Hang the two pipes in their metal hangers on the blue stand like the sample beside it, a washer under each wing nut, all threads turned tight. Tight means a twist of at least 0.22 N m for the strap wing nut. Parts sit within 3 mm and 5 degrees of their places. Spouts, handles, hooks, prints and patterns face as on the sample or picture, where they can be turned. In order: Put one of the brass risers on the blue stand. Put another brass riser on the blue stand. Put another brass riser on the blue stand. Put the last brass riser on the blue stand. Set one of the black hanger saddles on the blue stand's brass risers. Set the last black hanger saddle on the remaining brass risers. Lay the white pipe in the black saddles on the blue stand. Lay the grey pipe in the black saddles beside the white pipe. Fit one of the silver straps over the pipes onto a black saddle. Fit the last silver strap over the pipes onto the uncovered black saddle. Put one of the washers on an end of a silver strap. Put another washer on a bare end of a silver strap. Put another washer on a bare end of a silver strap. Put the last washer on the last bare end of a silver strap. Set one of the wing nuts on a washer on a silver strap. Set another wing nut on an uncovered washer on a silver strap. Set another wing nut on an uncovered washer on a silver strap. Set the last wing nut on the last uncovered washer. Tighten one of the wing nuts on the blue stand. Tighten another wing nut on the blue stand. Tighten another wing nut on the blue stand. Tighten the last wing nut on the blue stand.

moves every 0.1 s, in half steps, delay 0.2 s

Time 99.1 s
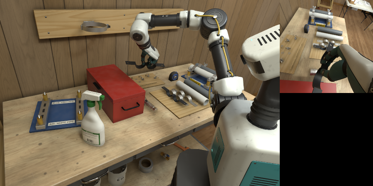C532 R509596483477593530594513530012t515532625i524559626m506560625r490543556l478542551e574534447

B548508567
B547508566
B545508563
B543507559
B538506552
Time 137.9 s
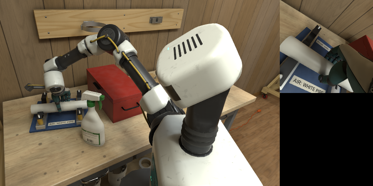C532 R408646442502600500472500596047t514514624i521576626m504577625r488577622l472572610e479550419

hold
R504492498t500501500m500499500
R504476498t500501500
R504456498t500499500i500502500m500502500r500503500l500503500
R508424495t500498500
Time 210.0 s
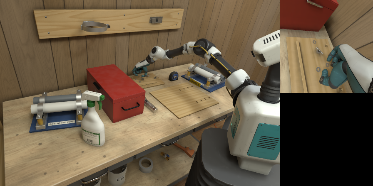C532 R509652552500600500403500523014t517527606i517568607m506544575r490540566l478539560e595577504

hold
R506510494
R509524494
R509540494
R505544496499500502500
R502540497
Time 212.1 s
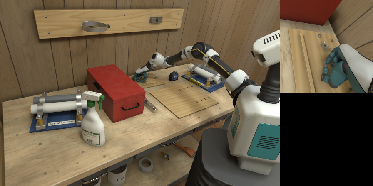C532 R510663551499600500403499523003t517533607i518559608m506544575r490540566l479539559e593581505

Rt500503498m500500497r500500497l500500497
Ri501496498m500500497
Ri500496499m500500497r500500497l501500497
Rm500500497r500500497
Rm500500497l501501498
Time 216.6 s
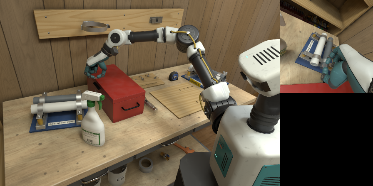C532 R449608449500600500402500482003t518533607i518558608m507544568r490541560l479540554e554553456

B543495539
B540495536
B535496532
B527497525
B519498517
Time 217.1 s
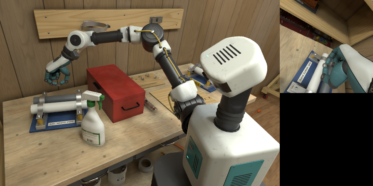C532 R413608429501600500405501468003t518533607i518558608m507544568r490541560l479540554e517553450

B509499508
hold
hold
hold
hold
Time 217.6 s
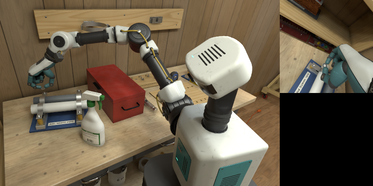C532 R404607421500600500407500464003t518533607i518558608m507544568r490541560l479540554e504553446

hold
hold
hold
hold
R489512498
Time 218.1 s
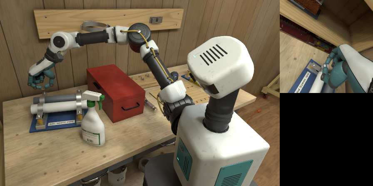C532 R404608421500600500407501464003t518533607i518558608m507544568r490541560l479540554e503553446

R473534497
R458570495500498500500
R451596495
R457612496499498502500
R469610497
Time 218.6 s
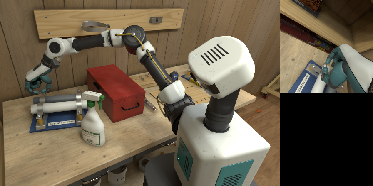C532 R398617421501600500407501464003t518533607i518558608m507544568r490541560l479540554e498555443

R485588497
R497560498t501504498i501496498
R501530498m500500499r500500499l500500499
Rt500503498i500497498
R504498498i500497498m500500501r499500500l500500501
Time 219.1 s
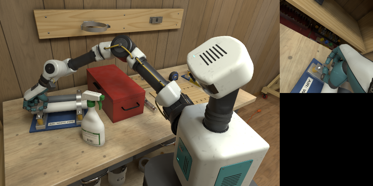C532 R392639421500600500407500463003t518533607i518558608m507544568r490541560l479540554e488564441

Rm500500501l500500501
Rt500503499r500500501
R503502499
R502514501498500499500
R502522501
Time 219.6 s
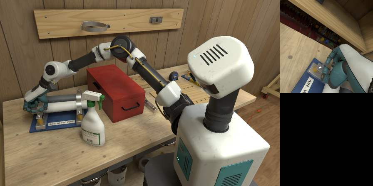C532 R392640421500600500407500463003t518533607i518558608m507544568r490541560l478540555e488564441

R500522500
R502518497499500502500
R504514498
R506510499
hold
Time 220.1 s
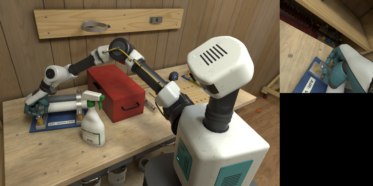C532 R391645421500600498407500463003t518533607i518558608m507544568r490541560l478540555e486567441

hold
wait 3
R502496497
hold
hold
hold
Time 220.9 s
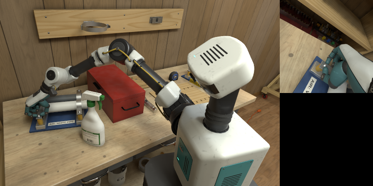C532 R391647421500600498407499463003t518533607i518558608m507544568r490541560l478540555e486567441

Rt500502499i500498499
Rt500499500i500499500
Rt500498500i500502500
Rt500495500i499505500
Rt500494500i499508500m500500502r500500501l500500501
Rt500496500m500499503r500499503l500500502
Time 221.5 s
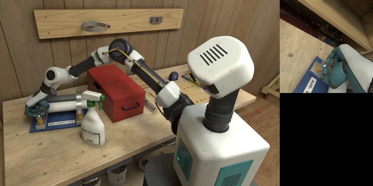C532 R391647421500600498407499463004t518532607i518558608m507544568r490541560l478540555e486567441

Rt500500499m500500505
Rt500501500r500499503l500500502
R504486498t500499500i500502500m500500503
R504468498r500500502l500500502
R507438497
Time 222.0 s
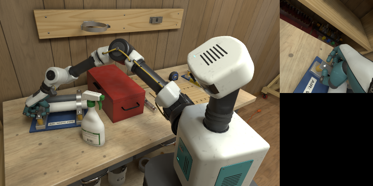C532 R391647421500600498407499463012t518528606i517566608m507544573r490540564l478540557e486567441

R514410497r500500501l501500501
R525388495l501499501
R539378492
R550382489503500499500
R557392489
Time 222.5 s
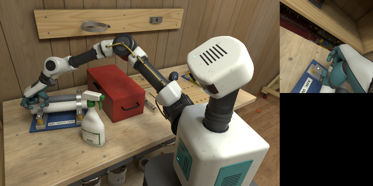C532 R393632420500600498407499463014t518526607i517567608m507543574r490540566l479540559e491561442

R554416490
R543440492
R529466492
R515484495
R507494497
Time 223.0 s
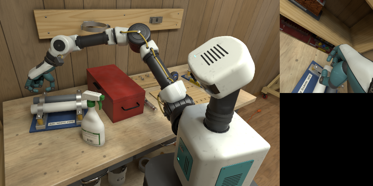C532 R405609418499600500407499463014t518526607i517567608m507543574r490540566l479539560e503553446

hold
hold
B496500496
B484500486
B468500471
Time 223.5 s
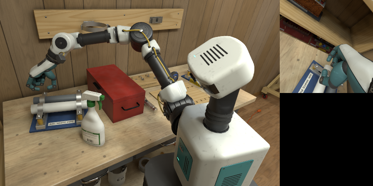C532 R406608418500600500407500463014t518526607i517567608m507543574r490540566l479539560e505552446

B454501460
R519488503501500503500 B448501454
B451501457
B462501466
B478501481
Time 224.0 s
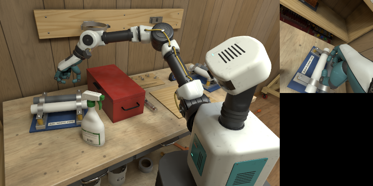C532 R432607439500600500404499473014t518526607i517567608m507543574r490540566l479539560e534552457

B492498491
B497492492
R493502503 B492485484
B484478475
B478472469
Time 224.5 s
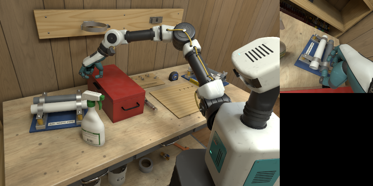C532 R449608450500600501402500481014t518526607i517567608m507543574r490540566l479539560e550552461

B476469466
B477470466
B480473470
B484478476
B490486483
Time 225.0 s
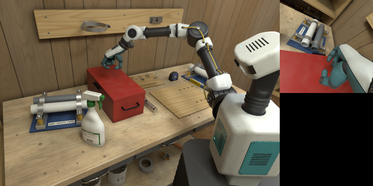C532 R472607482499600500400499491014t518526607i517567608m507543574r490540566l479539560e574552480

B495494492
hold
hold
hold
hold
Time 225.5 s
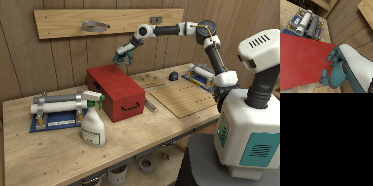C532 R482607494500600500400500497014t518526607i517567608m507543574r490540566l479539560e584551487

hold
hold
hold
hold
hold
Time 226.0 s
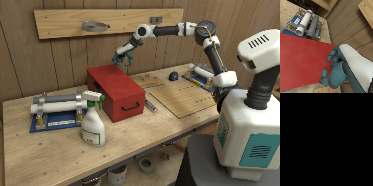C532 R482608494500600500400500497014t518526607i517567608m507543574r490540566l479539560e584552487

hold
R507504514500504500500
R512512536499508502500
R522524566501512503500
R527534587501516503500
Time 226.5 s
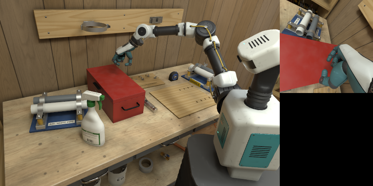C532 R482608495500600500400500497014t518526607i517567608m507543574r490540566l479539560e584552488

R530546605501520503500
R527554610499522502500
R522564609499520502500
R513572601500518500500
R499588590501514498500
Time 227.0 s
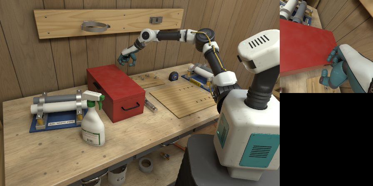C532 R487618516498600499401498511014t518526607i517567608m507543574r490540566l479539560e589564496

R489598576502510497500
R480600556502506497500
R478594541504504498500
R483574522
R491550511
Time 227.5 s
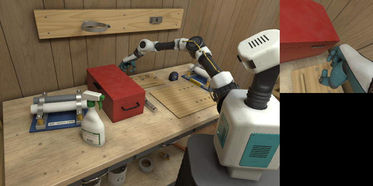C532 R487640538500600499402500522014t518526607i517567608m507543574r490540566l479539560e580575498

R497524501
hold
hold
R503494495500500500500
hold
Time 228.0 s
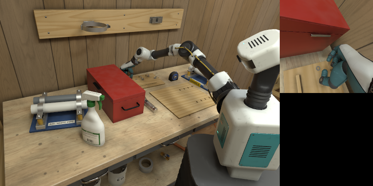C532 R484652542500600500403500523014t518526607i517567608m507543574r490540566l479539560e573580497

hold
R503510495
R504524493
R504540493
R503542495
R502538497
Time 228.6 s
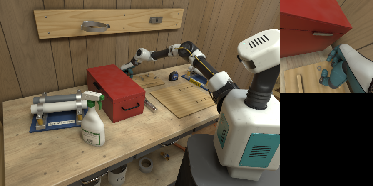C532 R484654541500600500403500523014t518526607i517567608m507543574r490540566l479539560e573581497

R502526497
R505512496
hold
R505498496
Rt500505500i500495500
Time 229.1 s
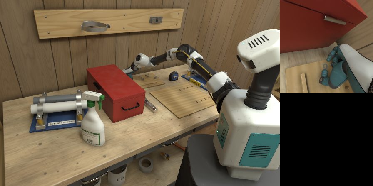C532 R484663541500600500403500523014t518526607i517567608m507543574r490540566l479539560e571584497

hold
Ri501495500
Rt500502500i501495501
hold
Rt500502500i500495500
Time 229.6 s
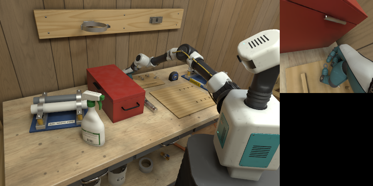C532 R484663541500600500403500523008t518530607i518563607m507543574r490540566l479539560e571584497

Rt500503500i500495500
Rt500503500i500495500
Rt500499499i500499499
Rt501502498i501497498m500500499r500501499l500500499
Ri501497498m500500497r500500497l500500497
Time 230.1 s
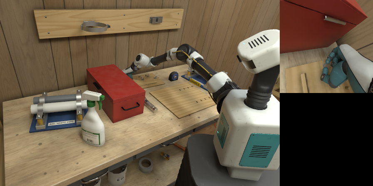C532 R484663541500600500403500523003t517533607i518559608m507543574r490540566l479539560e571584497

Rt500504498i500496499l501500497
Rm500500497r500500497
Ri501496498m500500497r500500497l501501498
Rm500500497r500500497l500500498
Rm500500497r500500497l500500498
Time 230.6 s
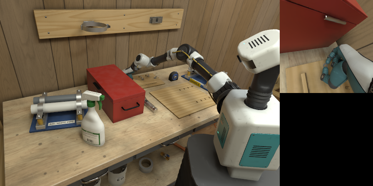C532 R484663541500600500403500523003t518533606i518559608m507543571r490540563l479539557e571584497

R503492495
R503480495m500500497r500501498l500501498
R503458495
R505432496
R508404491500496500500i500495498m500501499r499501499l500501499
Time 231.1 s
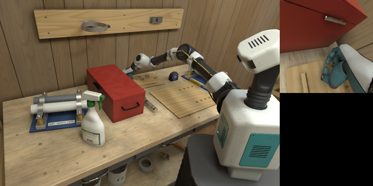C532 R484662541500600500403500523003t517533606i519559608m507543566r491540559l479540554e571584497

R513378484501490503500
R521364475502480504500t501502499r499501499
R529362466504472505500r500501500
R539366458507462504500
R545370448507454504500t500503498
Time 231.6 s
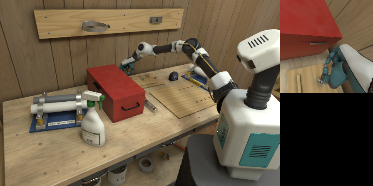C532 R486640539498600501401498516003t518533606i518559608m507544564r490542557l478541552e579576498

R553376439509446504500
R559380431511440505500
R563390424513434506500
R569398418516430505500
R570408417518428505500
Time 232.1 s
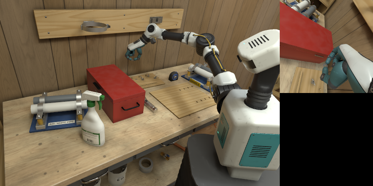C532 R496610527493599507403494478003t518533607i518558608m507544564r490542558l478541552e593569499

R571416415521426501500
R571428415522424500500
R572438413523424498500
R571448415523426498500
R571458415525428497500
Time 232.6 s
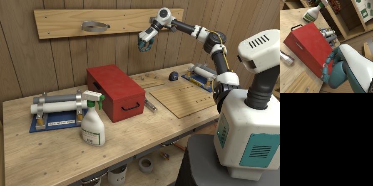C532 R512589509483597516432500427003t518533607i518558608m507544564r490542558l478541552e604565497

R564472422524434496500
R553488432522442495500
R540504449515456495500
R526520464509472497500
R515522481506484499500
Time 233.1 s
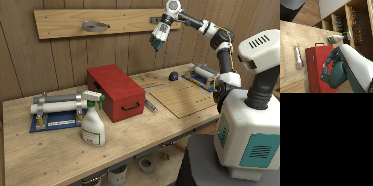C532 R527580491474593524480519404003t518533607i518558608m507544564r490542558l478541552e611559494

Rt499501499i500497498m500500501r500500501l500500501
Rm500500502l500499502
Ri501497498m500500503r500499502
hold
hold
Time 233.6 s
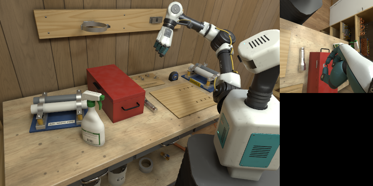C532 R531584487471593525494524403003t517533607i518558608m507544565r490542558l478541553e613562495

hold
R499498497
hold
R499498497
hold
hold
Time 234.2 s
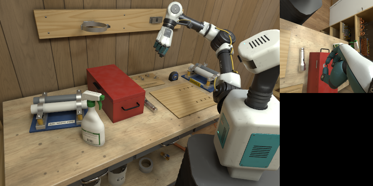C532 R530584486472593525494524403004t517533607i519558608m507544567r490541560l478540554e612562495

B503502503
B512508513
B523515526
B533522538
B538525543
B537525541
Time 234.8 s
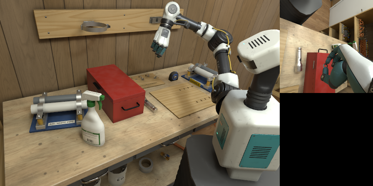C532 R524584482470592523497523403004t517533607i519558608m507544567r490541560l478540554e603562493

B530521534
B519513523
B509505511
B509504510
B518508519
